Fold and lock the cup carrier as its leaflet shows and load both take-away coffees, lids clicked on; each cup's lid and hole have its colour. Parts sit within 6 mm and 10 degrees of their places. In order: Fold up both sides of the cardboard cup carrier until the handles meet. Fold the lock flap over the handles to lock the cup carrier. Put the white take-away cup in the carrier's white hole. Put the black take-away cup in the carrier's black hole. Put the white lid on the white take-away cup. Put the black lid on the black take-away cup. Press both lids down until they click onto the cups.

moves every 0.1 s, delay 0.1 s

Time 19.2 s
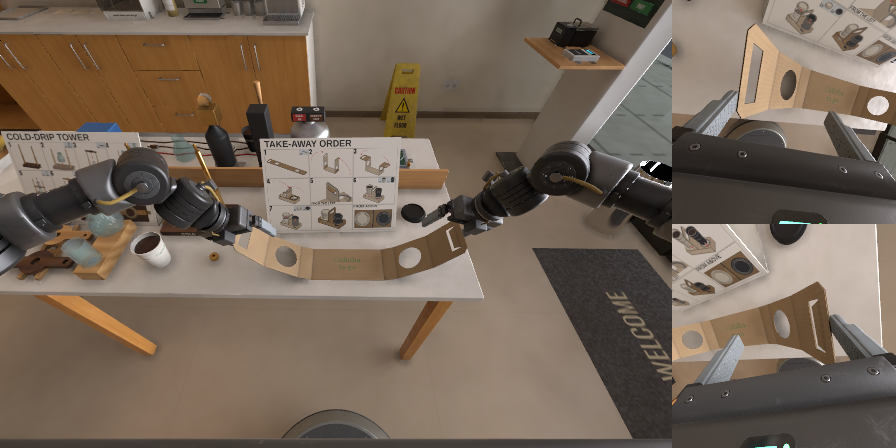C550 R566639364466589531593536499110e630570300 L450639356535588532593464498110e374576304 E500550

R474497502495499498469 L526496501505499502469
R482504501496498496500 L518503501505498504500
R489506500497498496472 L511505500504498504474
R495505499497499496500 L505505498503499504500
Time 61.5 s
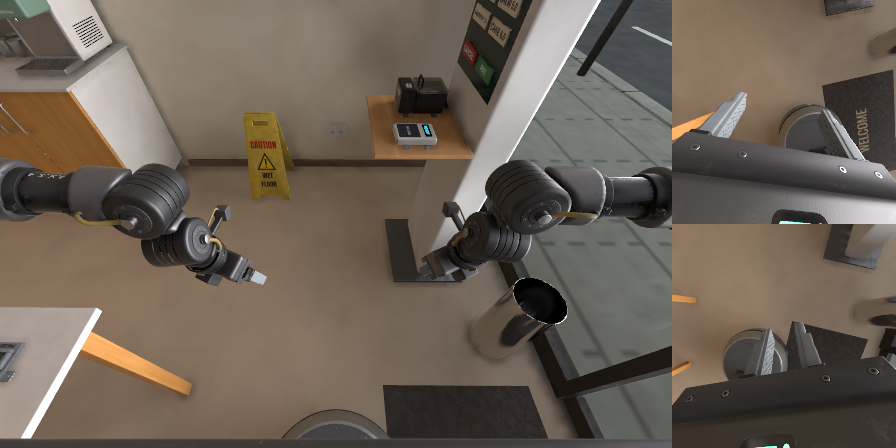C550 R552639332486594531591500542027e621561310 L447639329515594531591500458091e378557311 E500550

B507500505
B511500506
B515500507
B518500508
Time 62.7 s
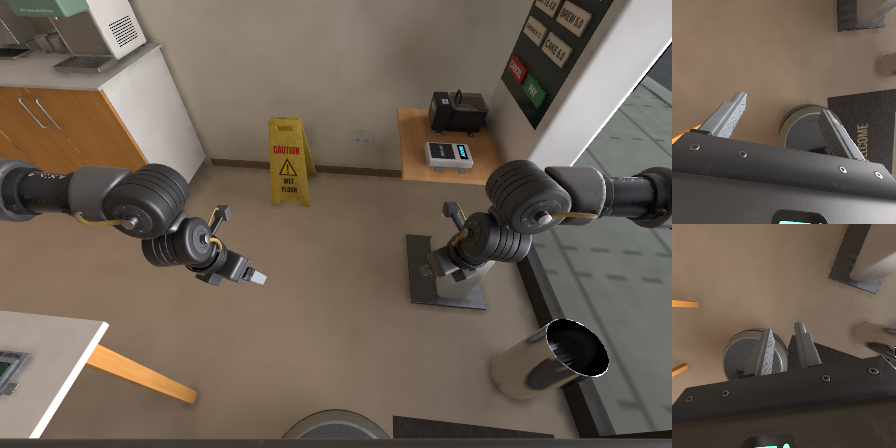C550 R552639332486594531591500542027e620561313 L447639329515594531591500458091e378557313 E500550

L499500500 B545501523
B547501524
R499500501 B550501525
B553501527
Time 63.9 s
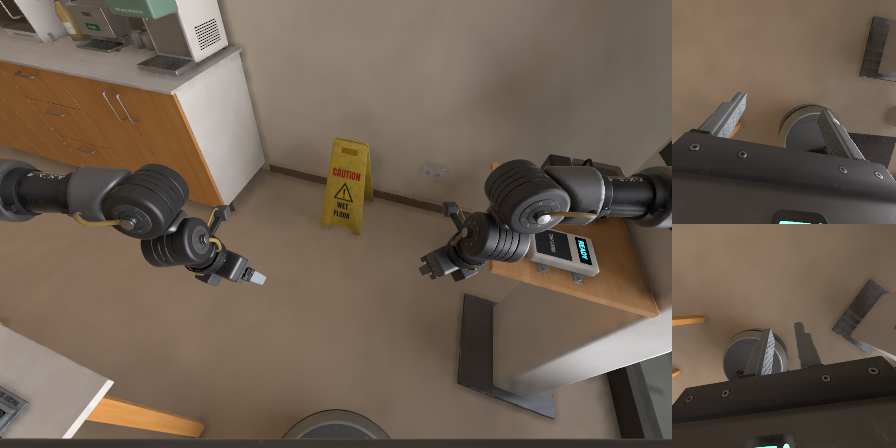C550 R552639332485594531591500542027e620561310 L447639329515594531591500458091e378557311 E500550

B570502536
B570503536
B572503537
B573503536
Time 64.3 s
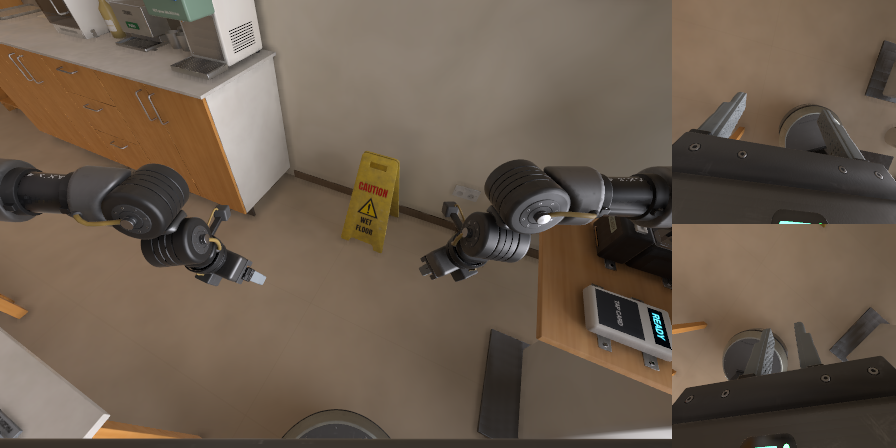C550 R552639332485594531591500542027e619561315 L447639329515594531591500458091e376557313 E500550

B574503536
B575503538
B575503537
B575503537
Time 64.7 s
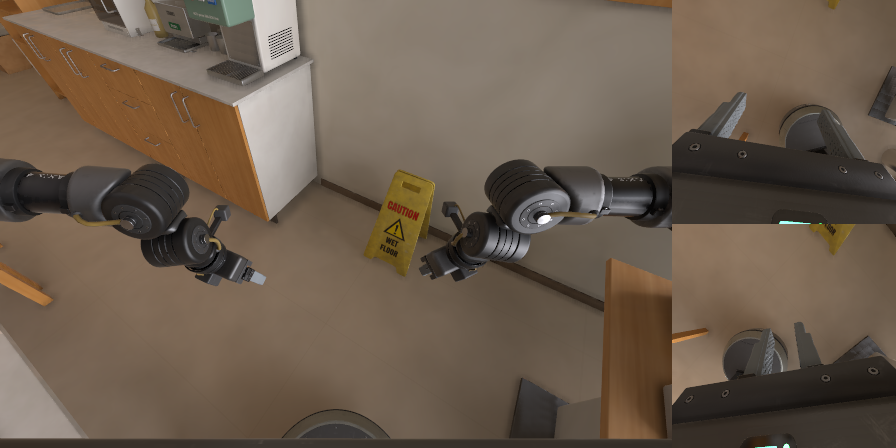C550 R552639332485594531591500542027e619561316 L447639329515594531591500458091e376557313 E500550

B574503538
B575503538
L499500499 B575503537
B575503537
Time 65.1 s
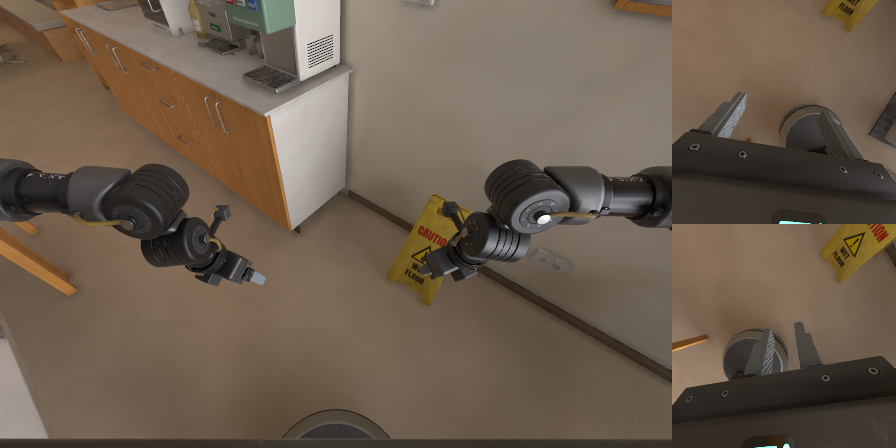C550 R552639332486594531591500542027e619561316 L447639329515594531591500458091e376557314 E500550

B575503537
B575503536
B574502535
B573502535
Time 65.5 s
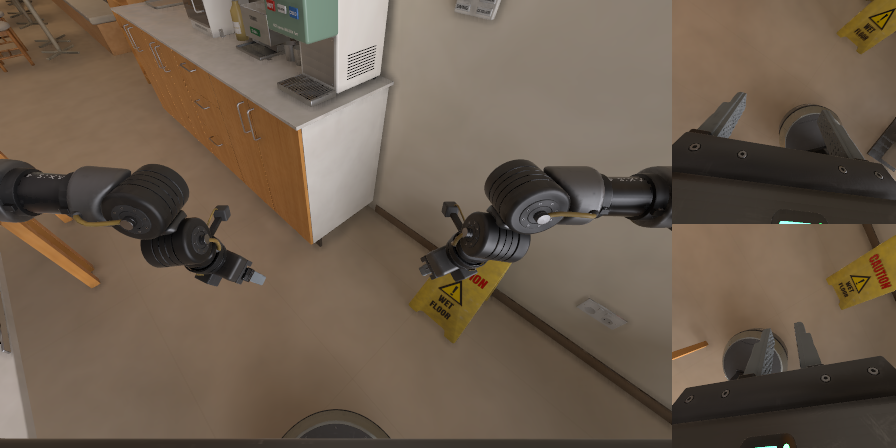C550 R552639332486594531591500542027e619561315 L447639329515594531591500458091e377557313 E500550

B571503536
B570503536
B569502533
B568502532
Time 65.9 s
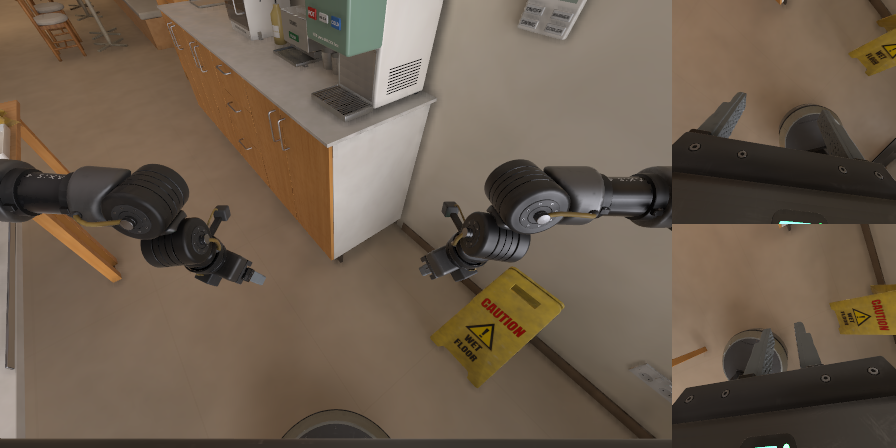C550 R552639332486594531591500542027e619561315 L447639329515594531591500458091e377557313 E500550

B567502533
B564502532
B564502531
B562502530
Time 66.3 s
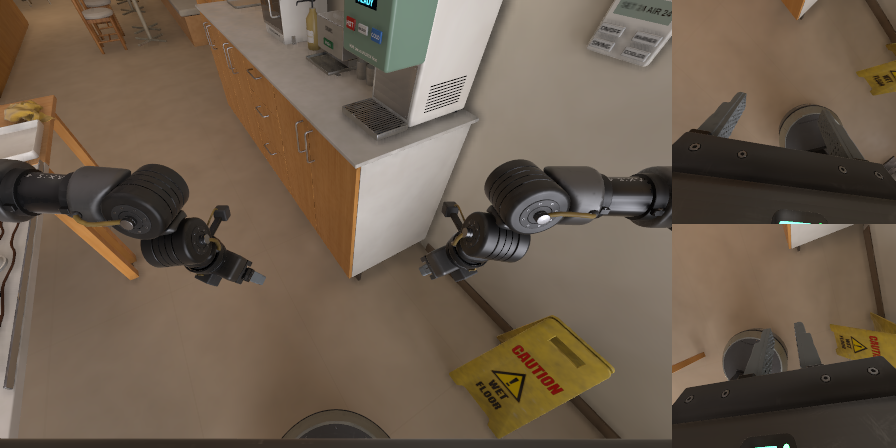C550 R552639332485594531591500542027e619561314 L447639329515594531591500458091e377557313 E500550

B560502529
B557501528
B555501526
B553501526
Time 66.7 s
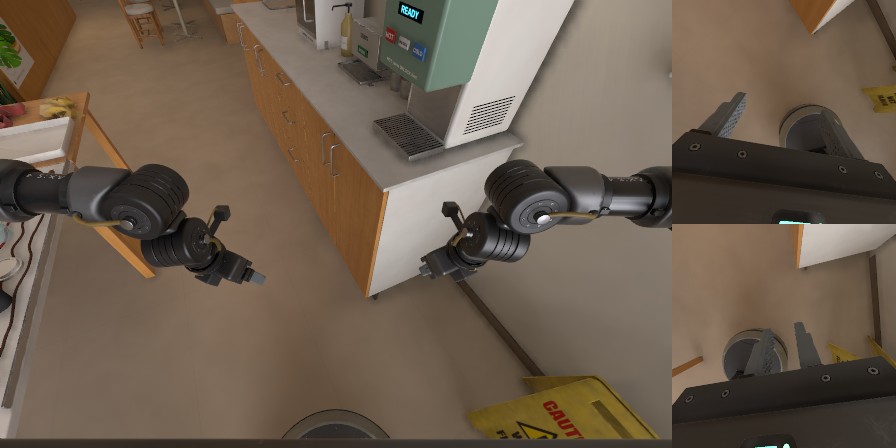C550 R552639332486594531591500542027e620561314 L447639329515594531591500458091e377557312 E500550

B550501526
B547501524
B545501523
B542501521
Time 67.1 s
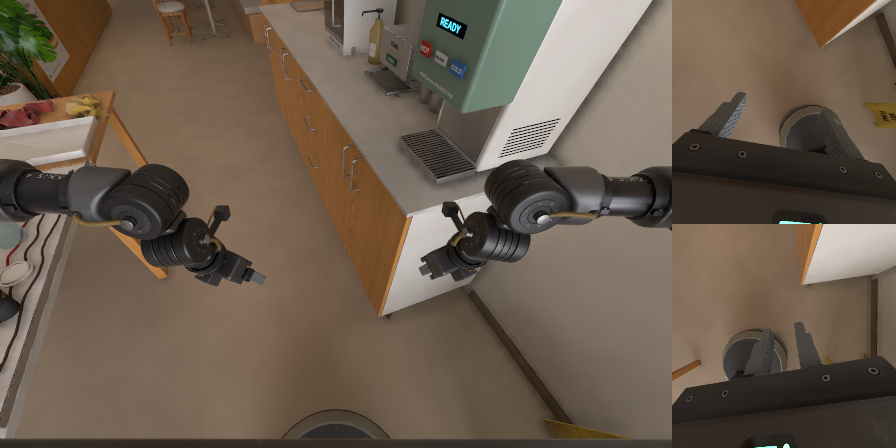C550 R552639332486594531591500542027e620561313 L447639329515594531591500458091e377557312 E500550

B539501520
B536501518
L501499499 B534501516
R500500499 B531500514
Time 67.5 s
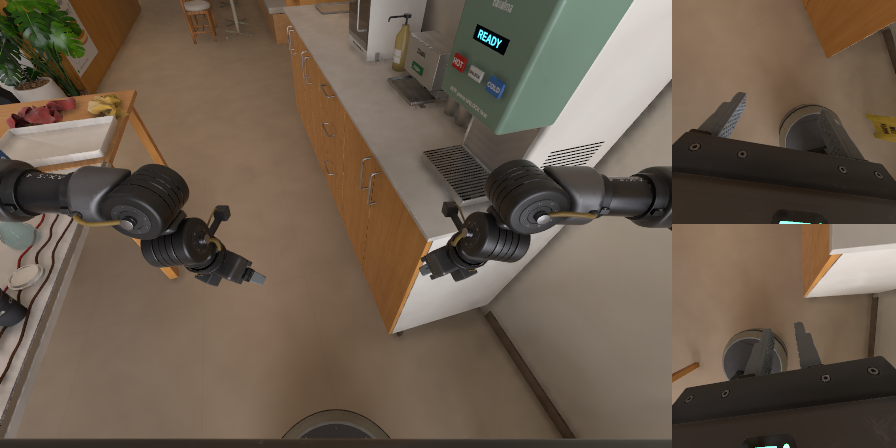C550 R552639332486594531591500542027e620561312 L447639329515594531591500458091e378557312 E500550

B527500512
B524500512
B521500512
B518500510
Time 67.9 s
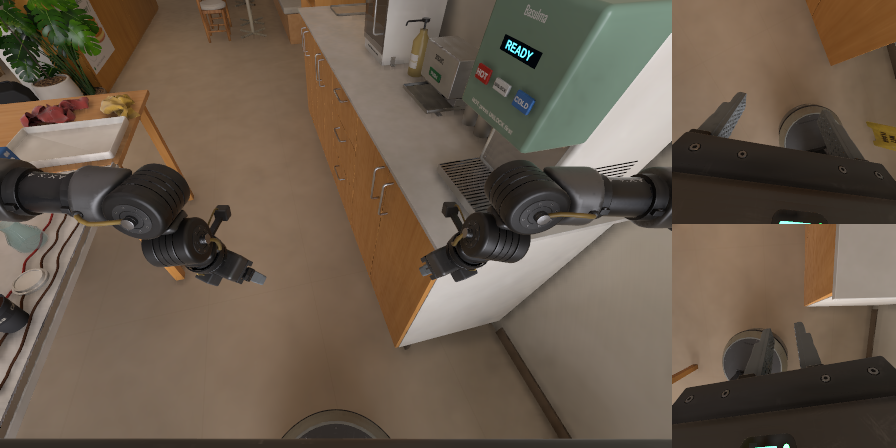C550 R552639332486594531591500542027e620561311 L447639329515594531591500458091e378557312 E500550

B514500508
B511500507
R501499499 B508500506
B505500504
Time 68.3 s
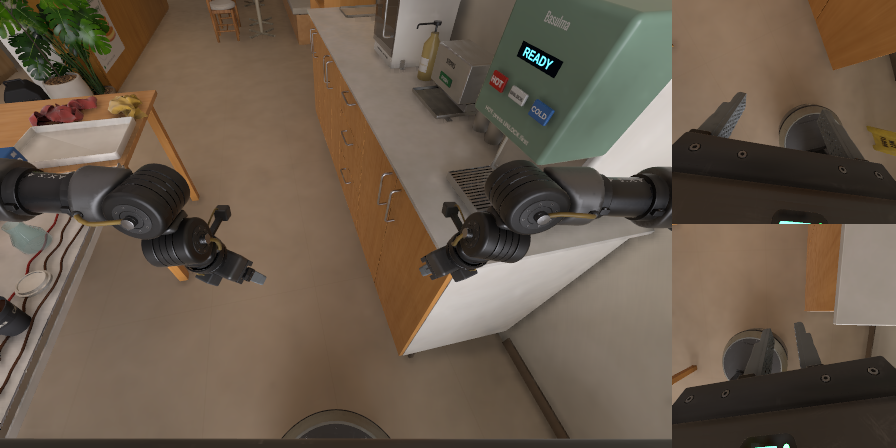C550 R552639332486594531591500542027e621561310 L447639329515594531591500458091e378557311 E500550

hold
hold
hold
B500500500 E503500
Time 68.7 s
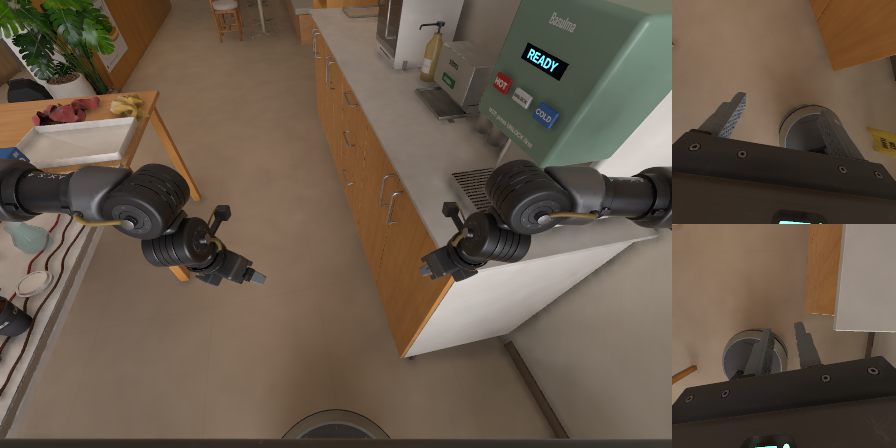C550 R552639332486594531591500542027e621561310 L447639329515594531591500458091e378557311 E500550

E519498
E547495
E580491
E610488
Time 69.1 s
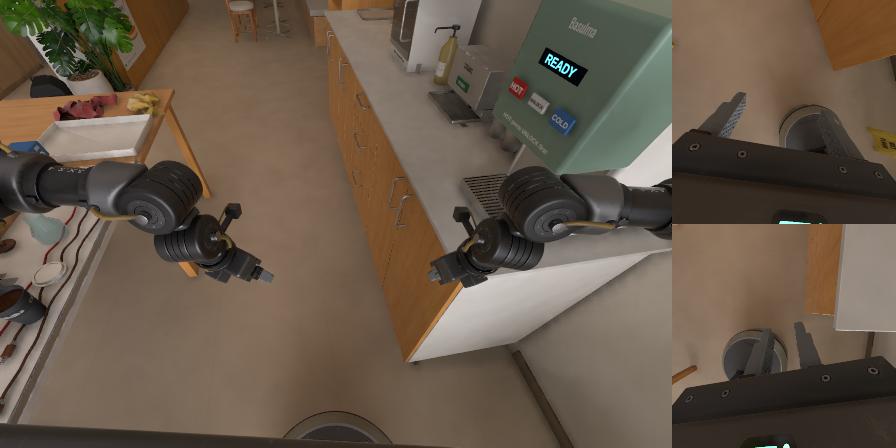C550 R563639325489594533595500532027e629561295 L459639334518594529585500448091e388557324 E507549

E634486
E647484
E651484
E641484
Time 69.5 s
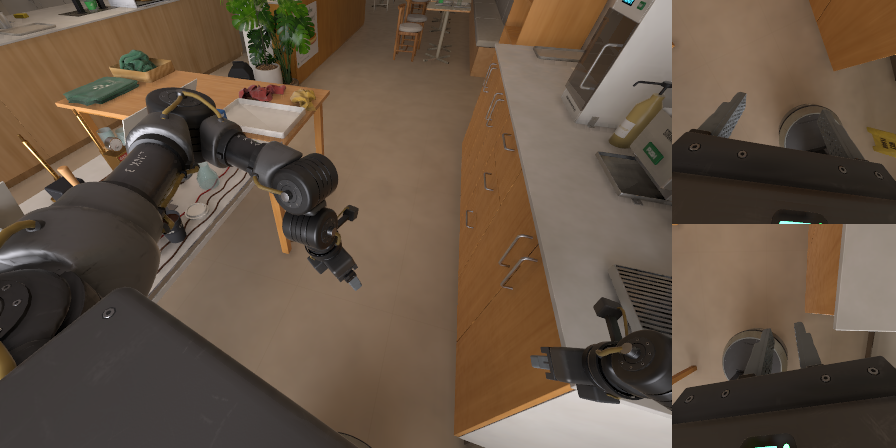C546 R605640274509594533597500475027e644563213 L523640339531594515543500410091e458559368 E540546

E623487
E594490
E560493
hold
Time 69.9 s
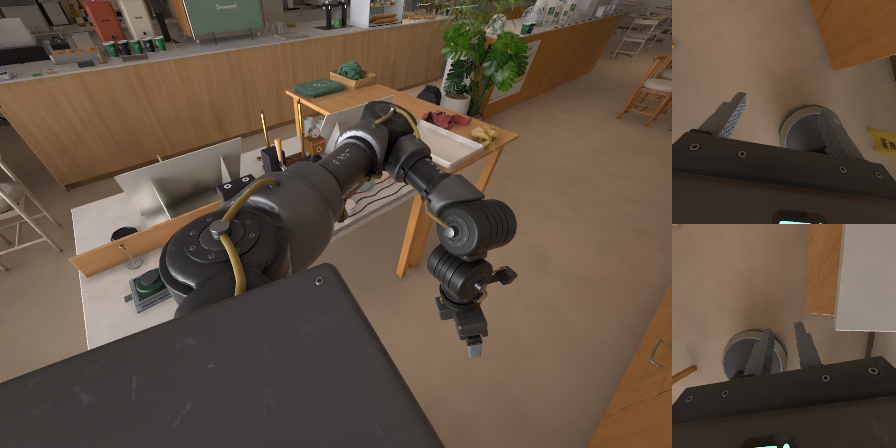C543 R613641215524594525572500430027e617564142 L574642312534594497493500400091e533560370 E569542

hold
hold
hold
hold
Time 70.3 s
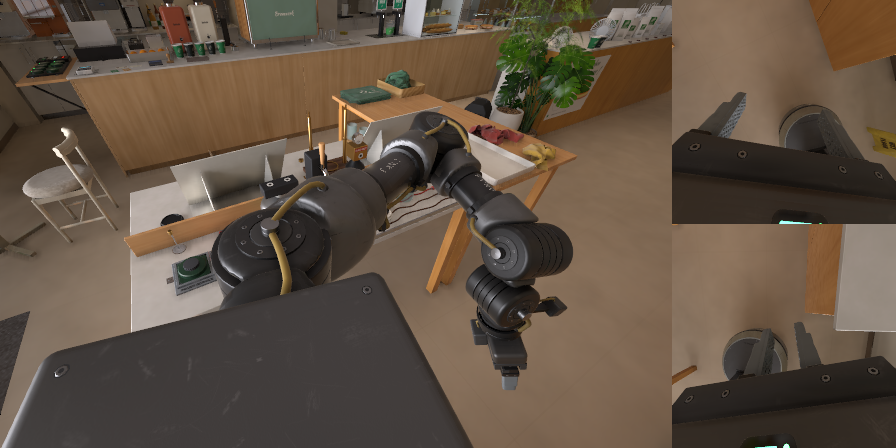C542 R612642207526594523567500426027e611564134 L579642306534594495486500401091e542560367 E573542

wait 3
B502500503
B503500506
B505500508
B506500510
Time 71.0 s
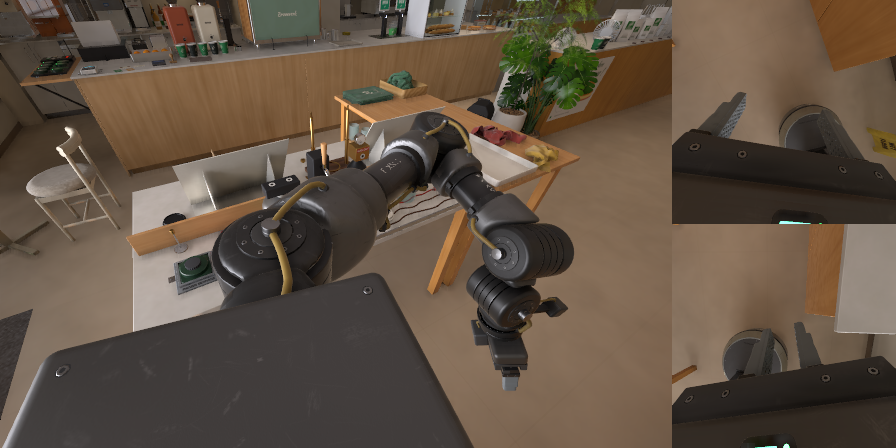C542 R612642207526594523567500426027e612564135 L579642307534594495486500401091e542560367 E573542

B507500512
B507500513
B508500515
B509500516
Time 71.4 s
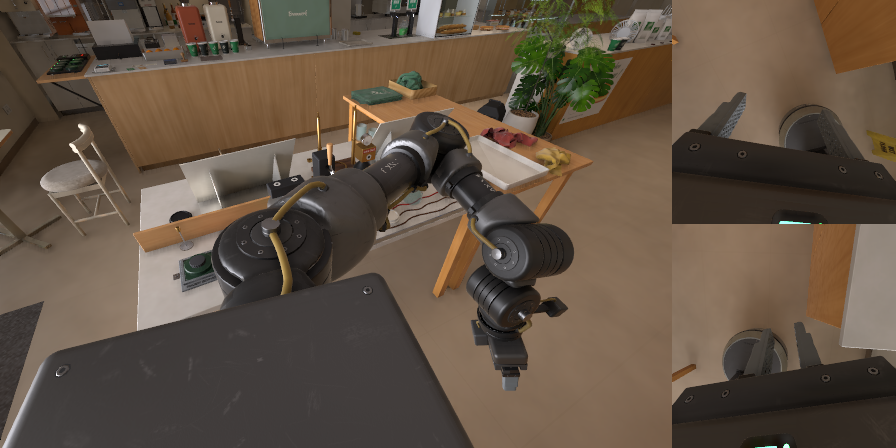C542 R612642207526594523567500426027e612564135 L579642306534594495486500401091e542560367 E573542

B510500516
B510500516
B509500516
B509500516
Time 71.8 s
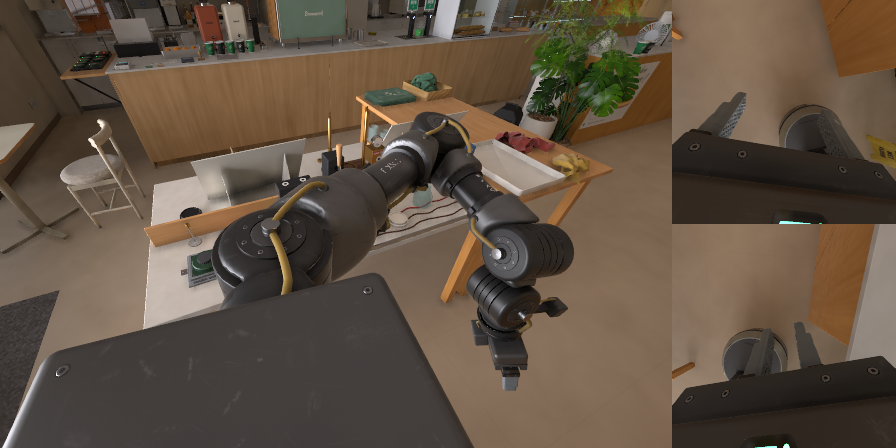C542 R612642207526594523567500426027e612564135 L579642306534594495486500401091e541560367 E573542

B509500515
B508500514
B506500512
B505500510
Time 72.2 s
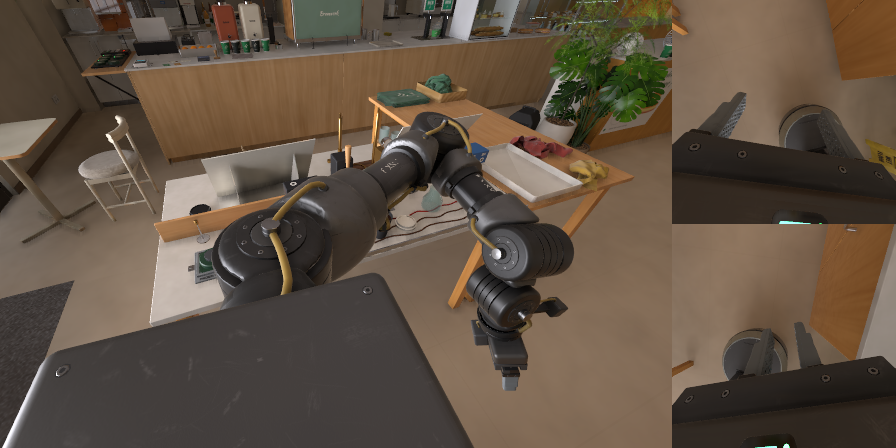C542 R612642207526594523567500426027e612564135 L579642306534594495486500401091e542560367 E573542

B505500508
B503500505
B501500503
hold
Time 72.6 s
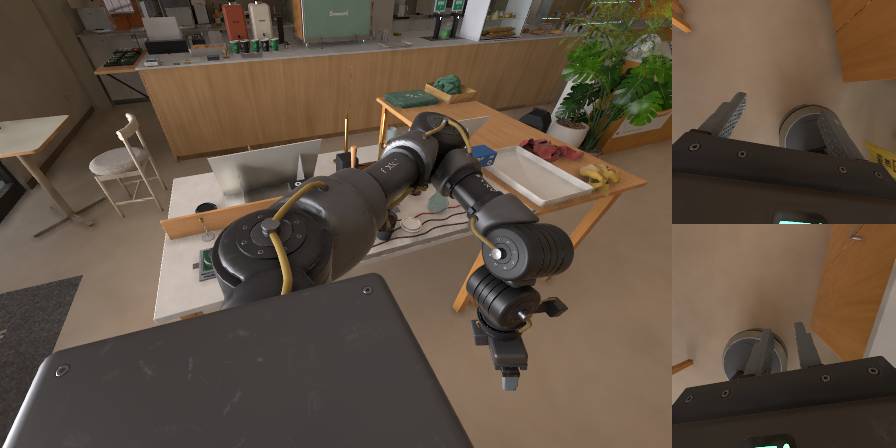C542 R612642207526594523567500426027e611564134 L579642306534594495486500401091e542560367 E573542

hold
hold
hold
hold
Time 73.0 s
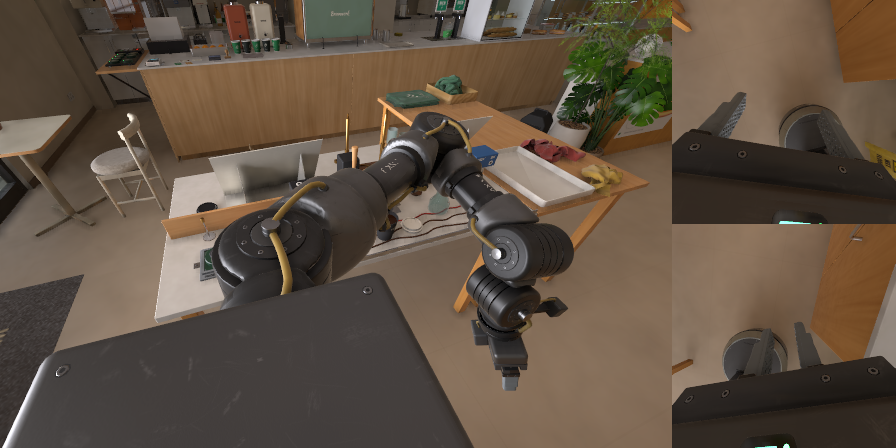C542 R612642207526594523567500426027e611564134 L579642307534594495486500401091e542560367 E573542

hold
hold
hold
hold
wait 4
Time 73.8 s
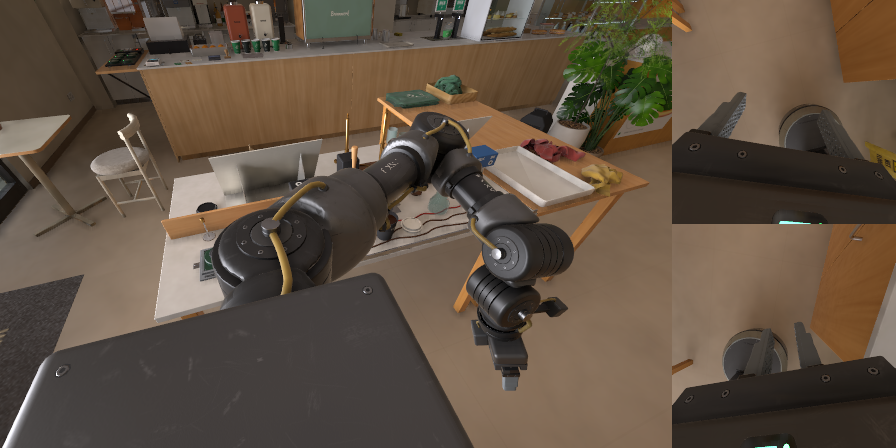C542 R612642207526594523567500426027e611564134 L579642306534594495486500401091e542560367 E573542

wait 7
B498500505
B492500518
B484499536
R497498502 L496499501 B477499552
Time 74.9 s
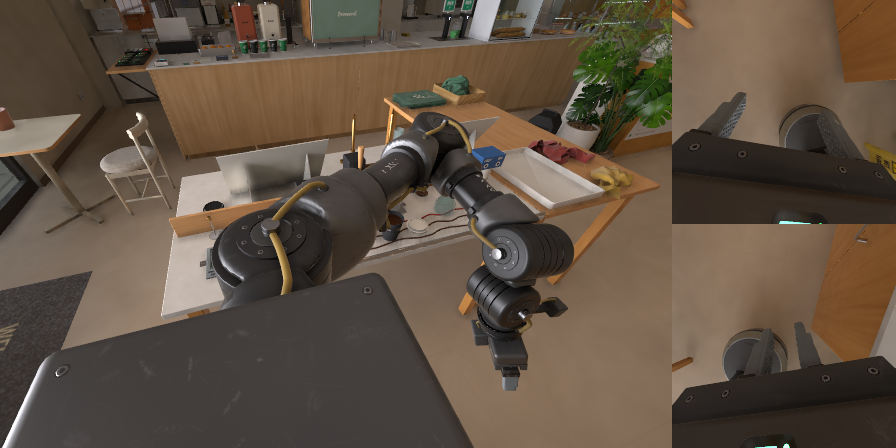C542 R612642207525594523567500426027e609564135 L579642307534594495486500401091e540560367 E573542

B474499560
L496499502 B473498561
B476499556
L502500499 B481499542
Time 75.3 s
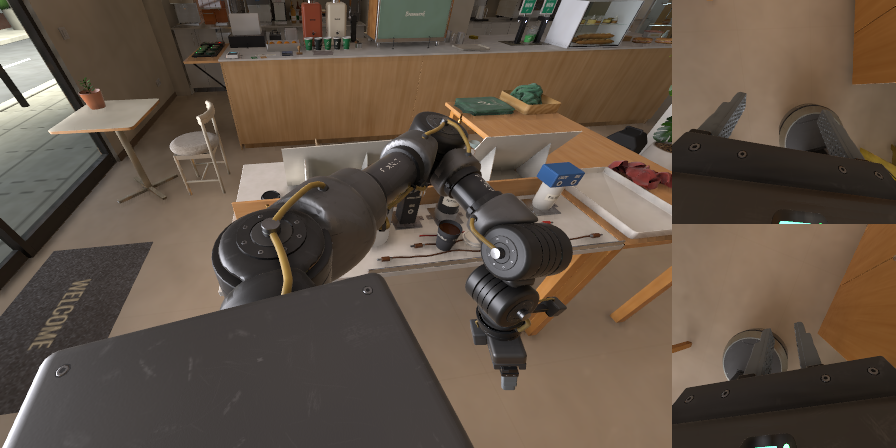C542 R613641207526594523567500426027e612564134 L579642307534594495486500401091e543560367 E573542

B489500525
L503500498
R502501498 L503501498
L503501499
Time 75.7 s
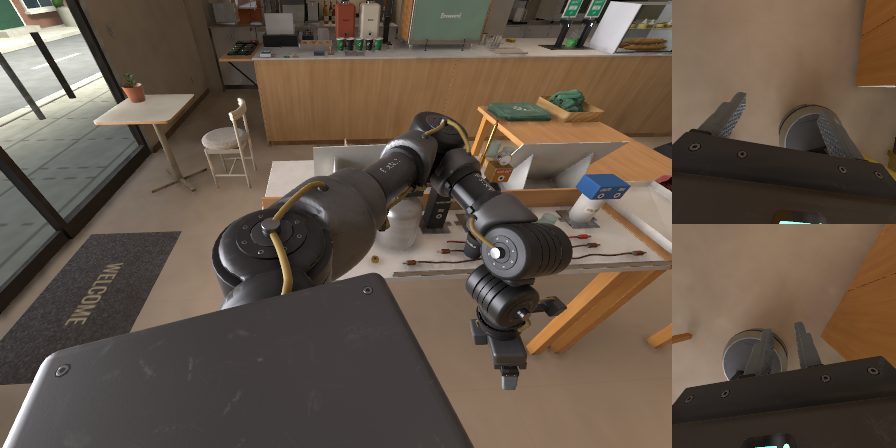C542 R612641207526594523567500426027e611564134 L579642306534594495486500401091e542560367 E573542

hold
hold
hold
hold
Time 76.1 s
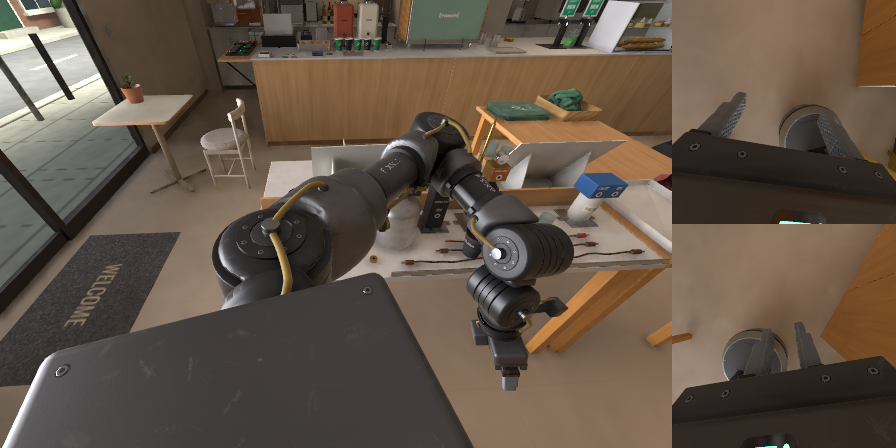C542 R612641207526594523567500426027e611564134 L580642306534594495486500401091e542560367 E573542

R501501500
hold
hold
hold
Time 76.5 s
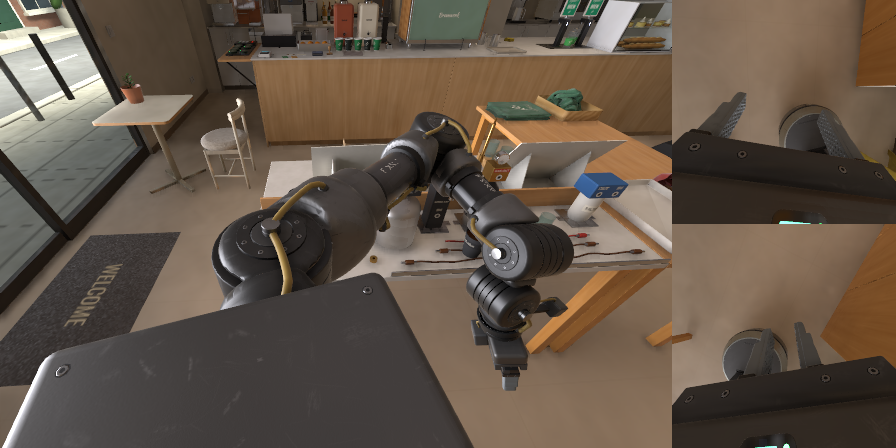C542 R612642207526594523567500426027e611564134 L579642307534594495486500401091e542560367 E573542

B503500501
B510500504
B519500508
B528500511
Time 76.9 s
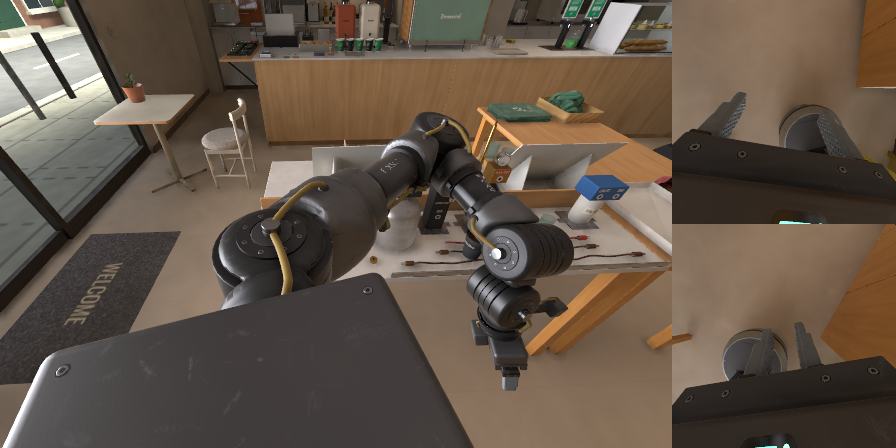C542 R613641207526594523567500426027e611564134 L580641307535594495486500401091e543560367 E573542

B536500514
B542501517
B549501520
B555501521
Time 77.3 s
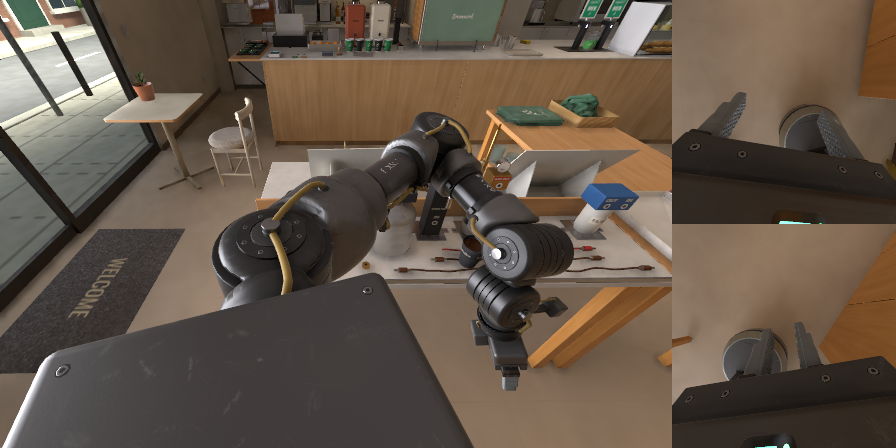C542 R612642207526594523567500426027e611564135 L580642307534594495486500401091e543560367 E573542

B560501523
R502501501 B565501526
L501501501 B568502527
B569502528
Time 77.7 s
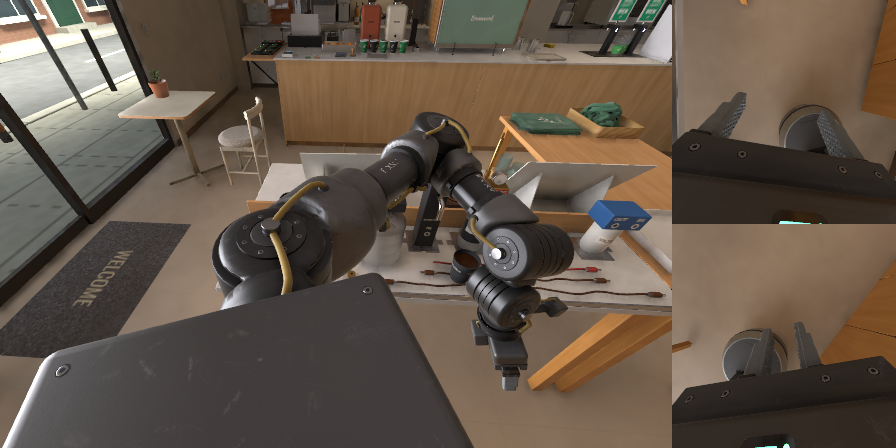C542 R612642207526594523567500426027e607564132 L579642307534594495486500401091e540560366 E573542

B569502527
B568502526
B568502527
B565502525
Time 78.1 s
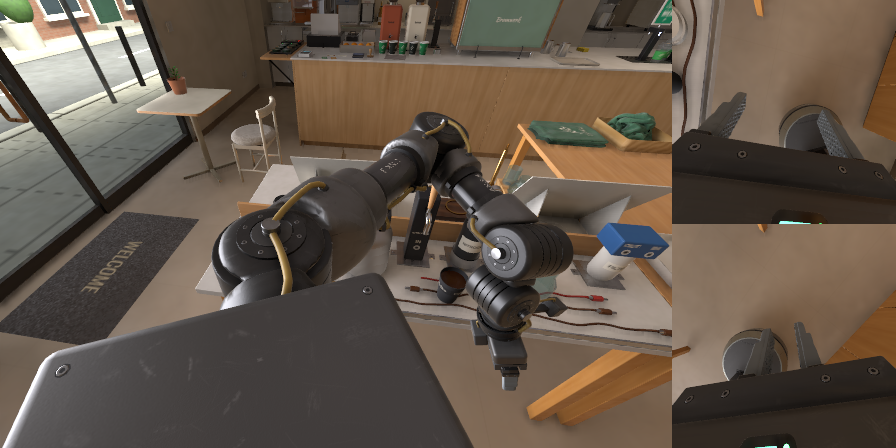C542 R612642207526594523567500426027e611564135 L579642307534594495486500401091e542560367 E573542

B561501524
B558501522
B552501521
B545501519
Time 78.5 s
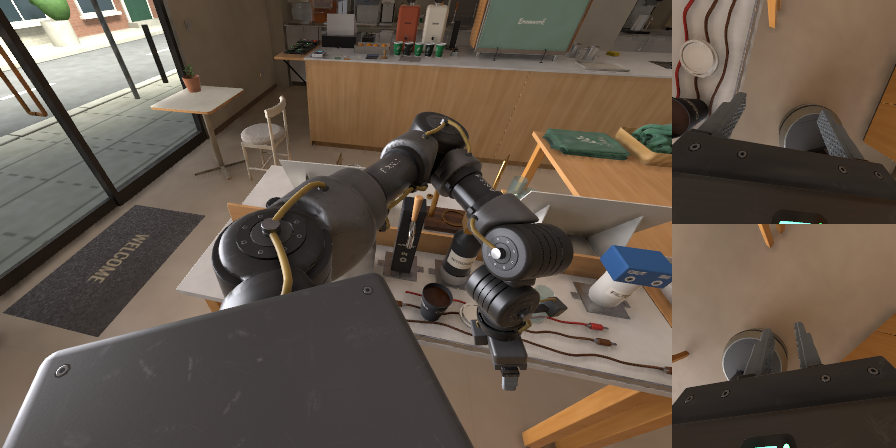C542 R612642207525594523567500426027e610564134 L579642307534594495486500401091e541560367 E573542

R498499499 B538501516
B531501512
B524501508
L499499499 B514500504
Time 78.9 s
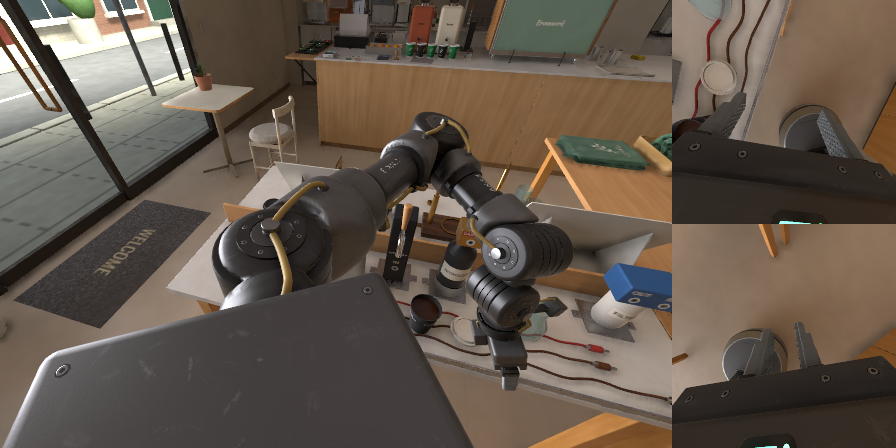C542 R612642207525594523567500426027e610564134 L579642306534594495486500401091e541560367 E573542

B506500503
B501500508
B500500519
R499499501 B499500533
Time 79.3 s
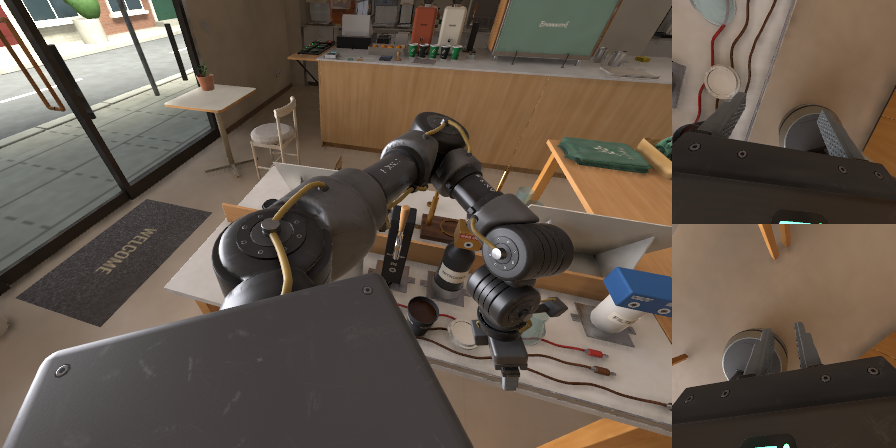C542 R612642207526594523567500426027e611564135 L580642307534594495486500401091e542560368 E573542

R501500503 L500501503 B500500545
B500500555
R500500502 L499500501 B500500564
L498499500 B500500570
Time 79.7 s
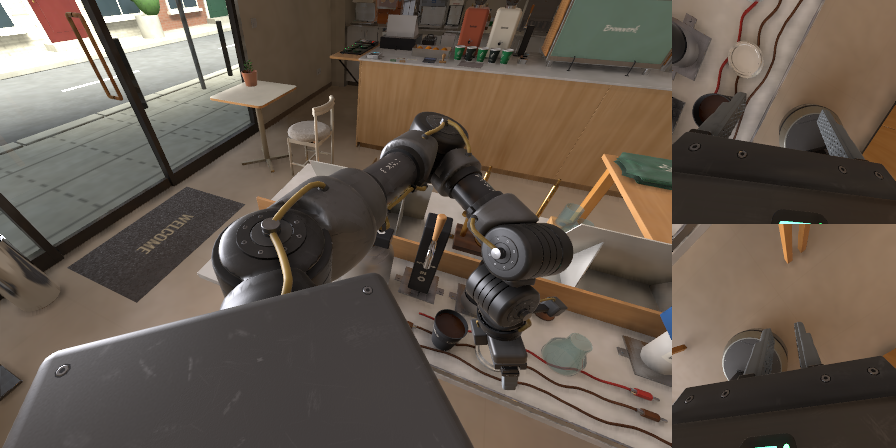C542 R612642207525594523567500426027e611564134 L579642307534594495486500401091e541560367 E573542

B500500572
B500500573
B500500572
B500500568
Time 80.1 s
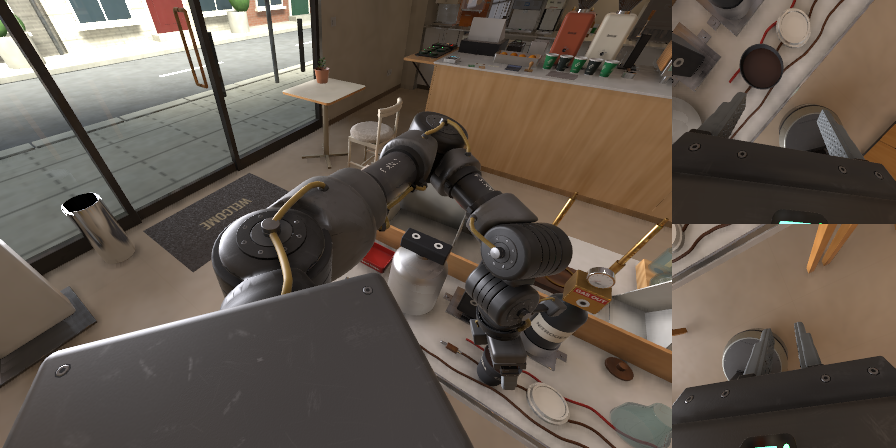C542 R612642207526594523567500426027e611564134 L579642307534594495486500401091e542560367 E573542

L500500500 B500500561
B500500553
B500500542
B499500530
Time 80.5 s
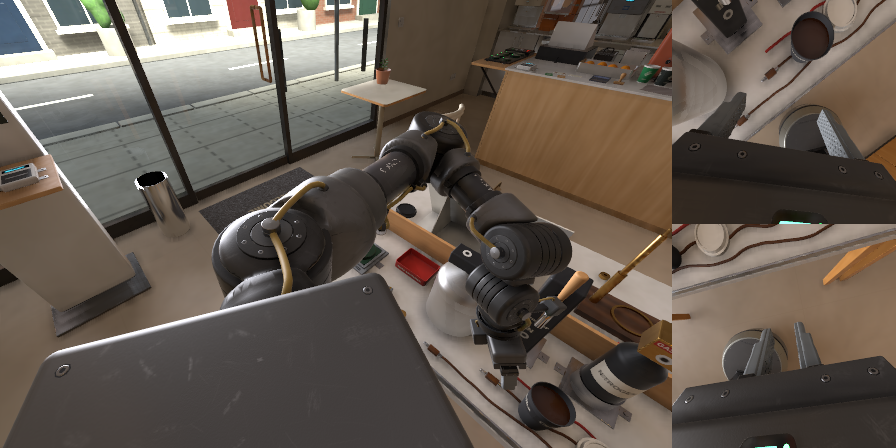C542 R612642207526594523567500426027e611564134 L579642307534594495486500401091e542560367 E573542

L501500498 B499500516
R500500497
hold
R500500499
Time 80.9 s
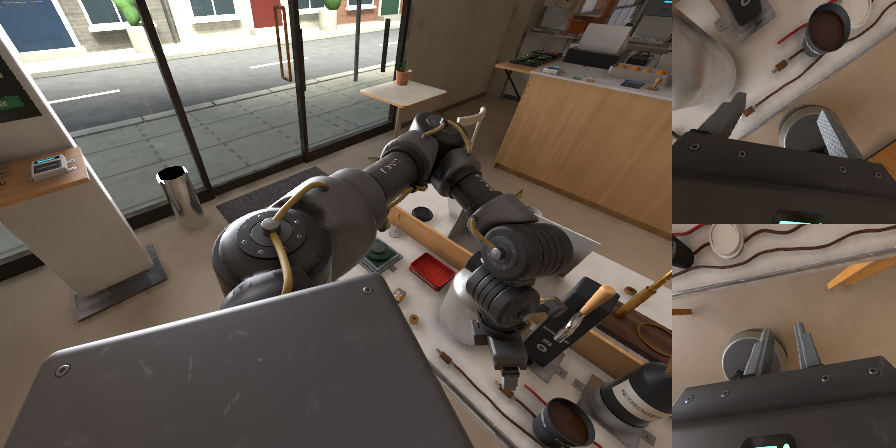C542 R612642207526594523567500426027e611564134 L579642307534594495486500401091e542560367 E573542

hold
hold
hold
hold
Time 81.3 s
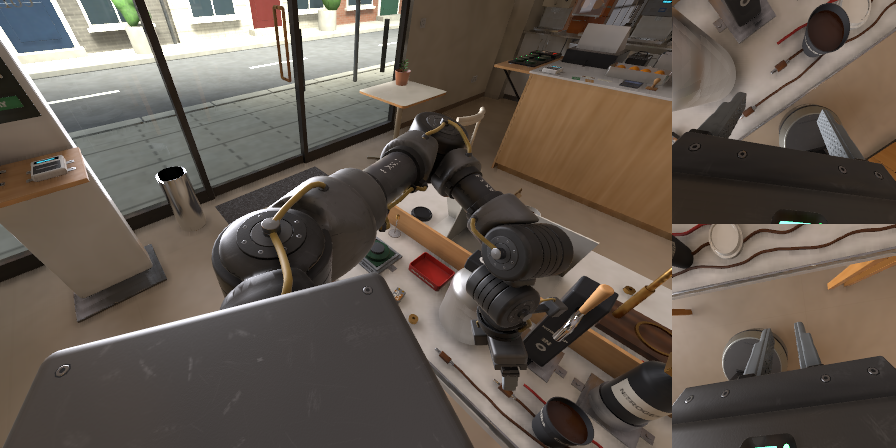C542 R612642207526594523567500426027e611564134 L579642306534594495486500401091e542560367 E573542

hold
E495501
E476503
E447506
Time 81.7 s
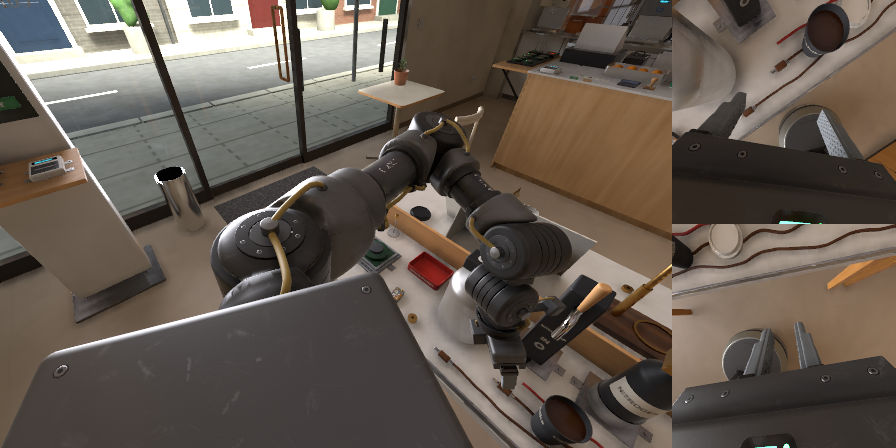C543 R613642210525594524569500428027e614564138 L577642309534594496489500401091e538560368 E572542

E414510
E385513
E364515
E352516
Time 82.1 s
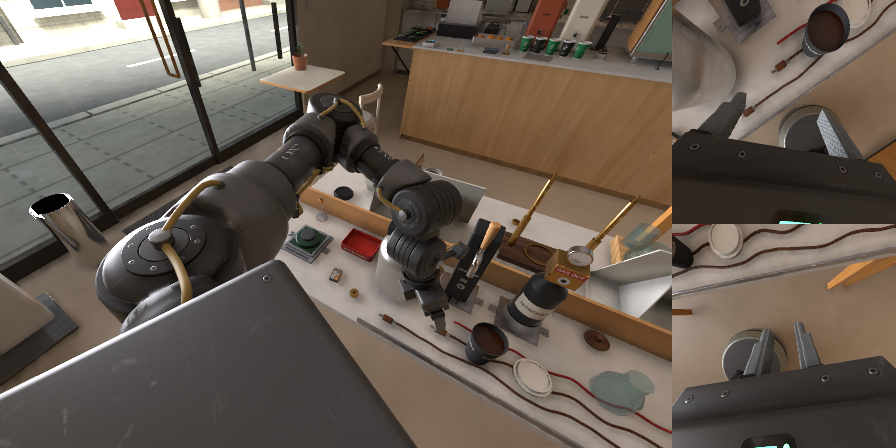C545 R609641261513594532593500464027e641563196 L535641335533594511532500405091e474559372 E546545

E350516
E360515
E382513
E412510
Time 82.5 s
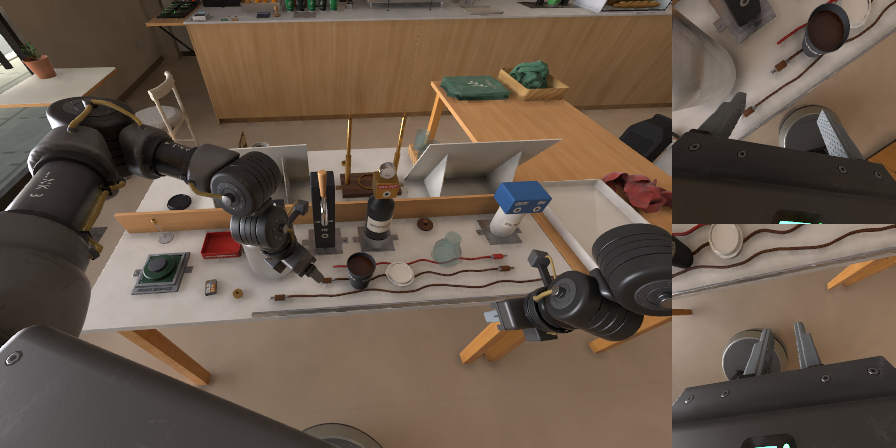C549 R575639315494594534598500519027e637562277 L473639339522594527578500437091e402558338 E514548

E447506
hold
hold
hold
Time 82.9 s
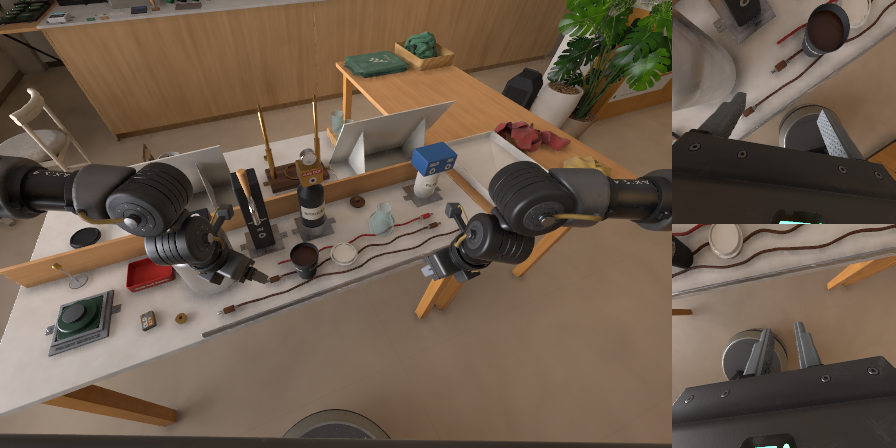C550 R553639331486594531591500542027e621561309 L448639330515594531590500457091e379557312 E500550

hold
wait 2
R477505507500497500500e479495516
R454510515500495500540e457498529
R444510519500494500540e448504529
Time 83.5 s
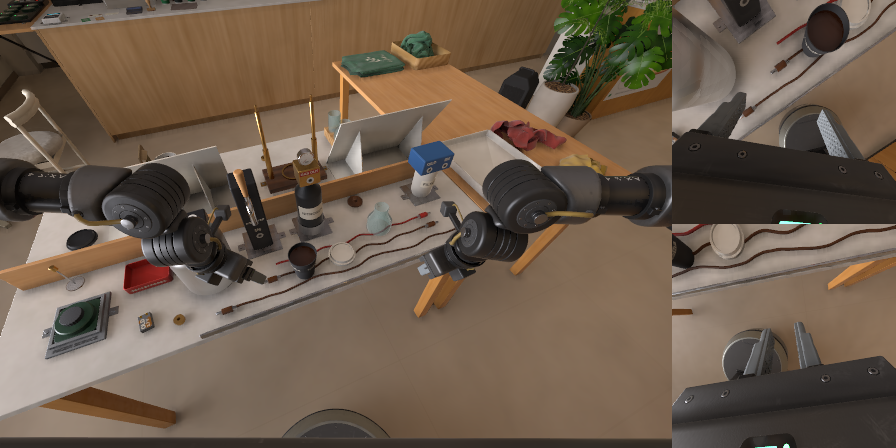C550 R545640334484594531589500545027e611561316 L447639330515594531591500458091e378557312 E500550

R443508518500494500540e450508524
R444505518501494500540e449505521
R446502517501494501540
R445500517501493501538
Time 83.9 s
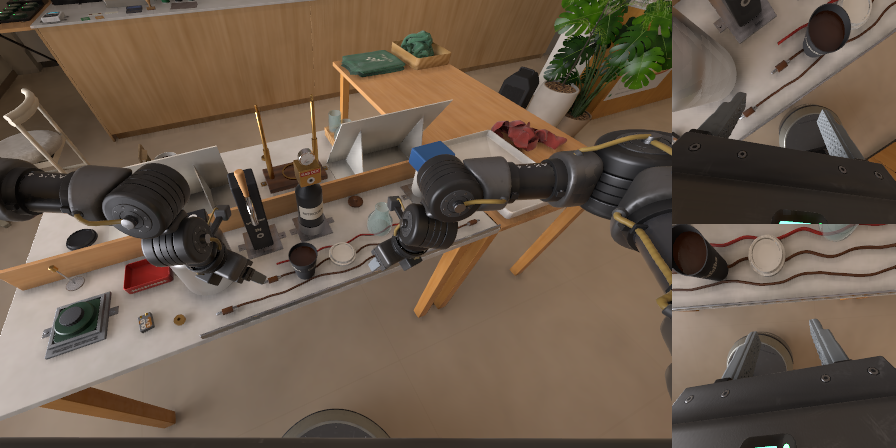C550 R522643342482594530585500553067e590563325 L447639329515594531591500458091e379557311 E500550

R445500518500493500500
R444501519500494500500
R444502518501494501500
R445505517501494501500
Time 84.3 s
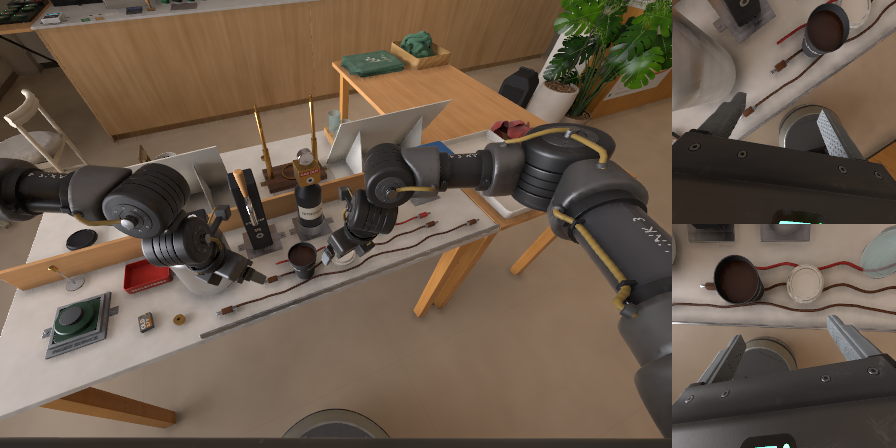C550 R498644350479594527580500561105e569564328 L447639329515594531591500458091e379557311 E500550

R448511517501494501500
R456526514501495501500
R468537510501496500500
R484528506
